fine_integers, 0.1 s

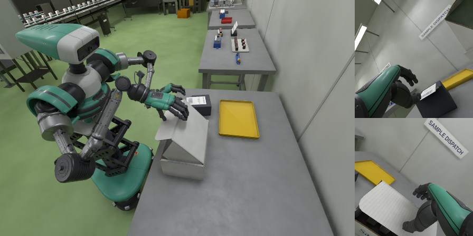R 588 -154 249, 30 3 -95, 95 8 30, 77, tips 15 1 124, 21 93 125, 4 93 125, -13 94 122, -28 95 107. L 544 166 114, 86 18 -48, -47 -10 -88, 26, tips 15 -26 125, 24 -67 125, 6 -67 125, -10 -40 66, -22 -39 59. Base. Camera 737 -613 684, -21 70 -68, 97 22 -8
58782,-15379,24888,19729,21539,3408,7702,1490,83,12427,2114,9280,12539,385,9291,12544,-1254,9402,12205,-2792,9485,10712,54366,16615,11377,-16957,13719,-8181,2617,1507,-2629,12458,2390,-6743,12536,617,-6749,12526,-974,-4005,6589,-2165,-3929,5904,0,0,0

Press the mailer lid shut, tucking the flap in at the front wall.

59090,-15534,21314,20133,21970,2649,7756,1501,48,12424,2109,9302,12536,389,9313,12545,-1249,9424,12203,-2784,9508,10723,54380,16623,11378,-16958,13718,-8180,2615,1506,-2651,12432,2392,-6705,12585,615,-6754,12522,-979,-4033,6588,-2106,-3932,5854,10,11,3
